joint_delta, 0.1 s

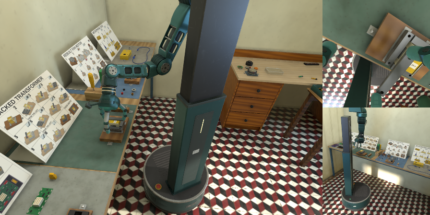R joints -96 20 82 32 -78 125, -23 444 945, 0 0 -100, 87 -49 0, 105, tips 0 -70 153, 49 28 153, -49 28 153. Torso joints 835. Base. Camera -741 539 1573, 71 -36 -61, -42 -91 4

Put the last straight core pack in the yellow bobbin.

R497535445503522489485t500500500i483490498m517490498 B500500500
